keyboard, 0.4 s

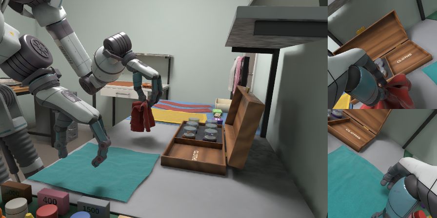R -191 240 524, 0 100 1, 98 0 -19, 75, tips 21 11 153, 30 105 155, 6 106 155. L -51 166 858, 11 99 -4, -97 11 23, 0, tips 22 -48 152, 30 -69 154, 5 -67 154. Camera 1096, 1 22 98, 100 -6 0

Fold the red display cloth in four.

L> a22 f8 w43 i2 j9
